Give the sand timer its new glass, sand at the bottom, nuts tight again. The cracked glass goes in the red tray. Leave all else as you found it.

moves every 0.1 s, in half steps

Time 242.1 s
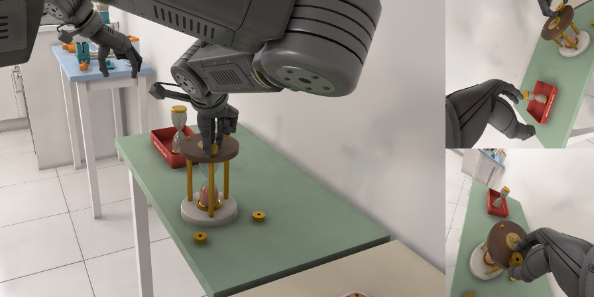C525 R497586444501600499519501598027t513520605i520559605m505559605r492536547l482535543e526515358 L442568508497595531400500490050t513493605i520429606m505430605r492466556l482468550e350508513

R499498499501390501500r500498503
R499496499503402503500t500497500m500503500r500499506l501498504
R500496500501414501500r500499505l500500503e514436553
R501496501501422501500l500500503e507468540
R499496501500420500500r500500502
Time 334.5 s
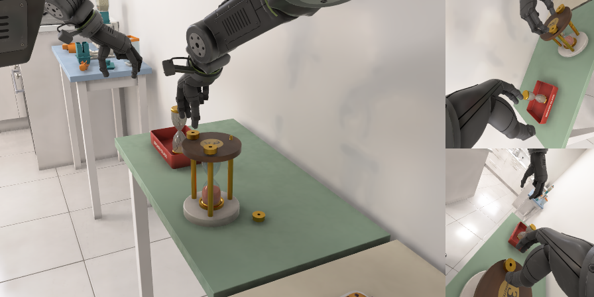C525 R486577460500600500459500591046t513510604i520568605m506569606r491534553l481534548e528499382 L442568508497595531401500490050t513493605i520429606m505430605r492466556l482468550e350508513

R506500500500450500500i500501500r500500502l501500501e496464531
R504502502500452500500
R503504500500450500500
R500504500500450500500l500499501
R499504499501448501500
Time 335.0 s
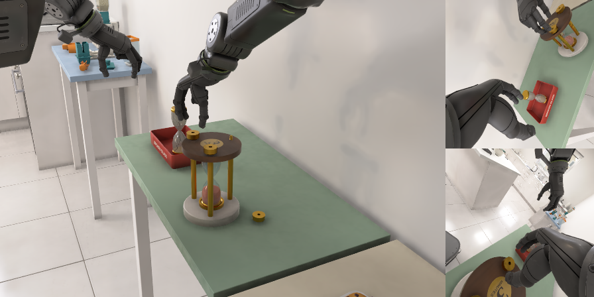C525 R487578461501600500430501571046t513510604i520569605m506569606r491534555l482533549e528497386 L442568508497595531400500490050t513493605i520429606m505430605r492466556l482468550e350508513

R499504499501448501500
R501504499501450501500
R501504499500450500500
R501504499500450500500
R500504500500450500500
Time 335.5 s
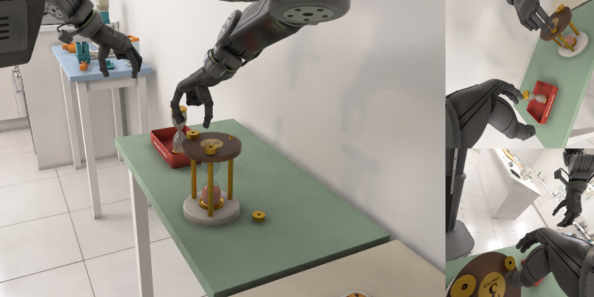C525 R488579461500600500409500542046t513510604i520569605m506569606r491534555l482533550e526505388 L442568508497595531401500490050t513493605i520429606m505430605r492466556l482468550e350508513

R500504500500450500500e486518538
R500504500500450500500
R500504497500450500500
R500504497500452500500
R500504497500456500500e485504539
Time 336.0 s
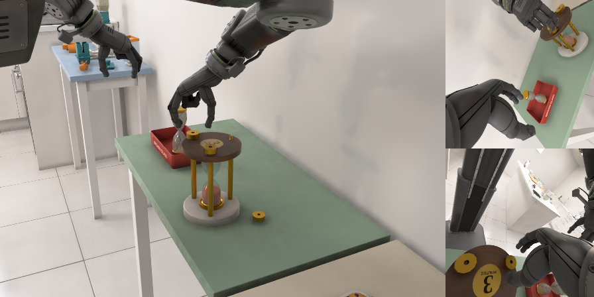C525 R488580461500600500400500507046t513510604i520569605m506569606r491534555l482533550e524509395 L442568508497595531401500490050t513493605i520429606m505430605r492466556l482468550e350508513

R499504499500462500500
R500502497500470500500e488492534
R499500499500478500500
R500500497501486499500
hold
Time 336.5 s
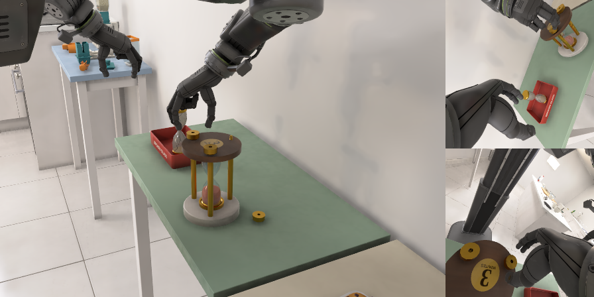C525 R488581462500600500401500489046t513510604i520569605m506569606r491534555l482533550e522508400 L442568508497595531401500490050t513493605i520429606m505430605r492466556l482468550e350508513

hold
hold
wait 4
Re499518496
Re497534489
Re496544484
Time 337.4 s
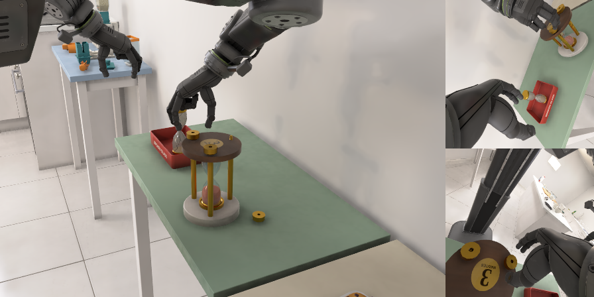C525 R488581462500600500401500488046t513510604i520569605m506569606r491534555l482533550e522510400 L442568508497595531400500490050t513493605i520429606m505430605r492466556l482468550e350508513

hold
hold
hold
hold
R497506500t500502501i500498500m500498500
